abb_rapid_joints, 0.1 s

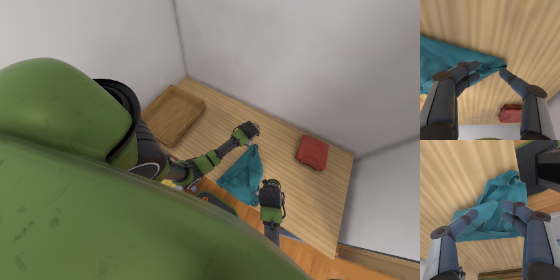R joints -27 -29 125 -28 -63 -129, 332 -141 109, 5 7 -100, -96 29 -3, 41, tips 0 -30 145, 12 29 146, -12 28 146. L joints -21 6 94 -11 -59 -154, 557 44 120, 4 -12 -99, 100 1 4, 33, tips 0 25 145, 12 -25 147, -12 -25 146. Torso joints 738. Base. Camera 85 34 924, 38 25 -89, 55 -84 0
T_ROB_R: MoveAbsJ [-26.7,-29.4,124.8,-27.8,-63.3,-129.4], vmax, fine, tool0;
T_ROB_R: g_MoveTo 41.0;
T_ROB_R: Set_thumb [0.0,-29.6,145.0];
T_ROB_R: Set_index [11.5,28.6,146.3];
T_ROB_R: Set_middle [-11.5,28.4,146.5];
T_ROB_L: MoveAbsJ [-20.9,6.5,94.3,-10.9,-59.1,-153.9], vmax, fine, tool0;
T_ROB_L: g_MoveTo 33.1;
T_ROB_L: Set_thumb [0.0,25.4,145.0];
T_ROB_L: Set_index [11.5,-25.0,146.6];
T_ROB_L: Set_middle [-11.5,-24.6,146.2];
Set_torso [738.1];
Set_base [0.0,0.0,0.0];

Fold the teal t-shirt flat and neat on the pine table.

T_ROB_R: MoveAbsJ [-26.8,-27.8,121.9,-25.6,-61.6,-132.6], vmax, fine, tool0;
T_ROB_R: g_MoveTo 41.8;
T_ROB_R: Set_thumb [0.0,-30.1,145.0];
T_ROB_R: Set_index [11.5,28.9,146.4];
T_ROB_R: Set_middle [-11.5,28.8,146.6];
T_ROB_L: MoveAbsJ [-21.3,8.0,89.7,-8.8,-56.6,-158.3], vmax, fine, tool0;
T_ROB_L: g_MoveTo 34.1;
T_ROB_L: Set_thumb [0.0,26.5,145.0];
T_ROB_L: Set_index [11.5,-24.8,147.2];
T_ROB_L: Set_middle [-11.5,-24.8,147.1];
Set_base [0.1,0.0,0.0];
